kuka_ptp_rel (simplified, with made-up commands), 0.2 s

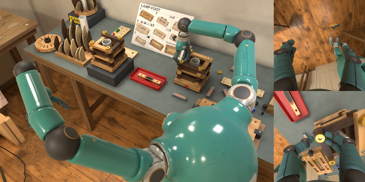R joints 100 75 -80 88 104 -91 121, 510 -324 186, -1 0 -100, 6 -100 0, 28, tips 0 -23 145, 12 22 146, -12 22 146. L joints -7 138 19 77 136 -95 93, 401 457 358, 0 -1 -100, 0 -100 1, 126, tips 0 75 145, 12 -74 147, -12 -74 147. Torso joints 472. Base. Camera -316 449 1112, 60 -34 -73, -53 -84 -5

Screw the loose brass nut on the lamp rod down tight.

R: PTP_REL {A1 -0.05, A2 0.22, A3 0.54, A4 0.39, A5 -0.33, A6 -0.40, A7 -23.72}
R: GRIP(28.8)
L: PTP_REL {A1 0.35, A2 -0.12, A3 -0.06, A4 0.05, A5 -0.10, A6 -0.13, A7 0.05}
